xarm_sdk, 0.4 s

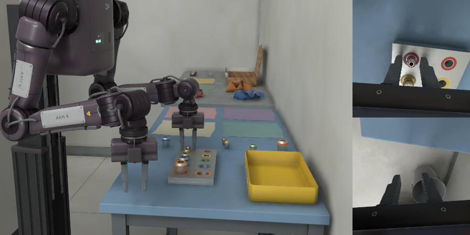R 342 -301 74, 0 1 -100, 93 37 0, 35. L 366 179 36, 0 0 -100, 99 17 1, 29. Base. Camera 697 -1256 493, -25 94 -23, 97 25 0
right.set_servo_cartesian([342.1, -301.0, 74.4, 179.9, -0.3, 111.7])
right.set_gripper_position(273)
left.set_servo_cartesian([366.3, 178.6, 35.6, 179.7, -0.2, 99.8])
left.set_gripper_position(228)
base.move(0.0, 0.0, 0.0)

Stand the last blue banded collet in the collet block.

right.set_servo_cartesian([342.2, -301.0, 74.4, 179.9, -0.4, 111.7])
left.set_servo_cartesian([365.5, 179.6, 52.7, 179.6, -0.2, 99.8])
left.set_gripper_position(236)
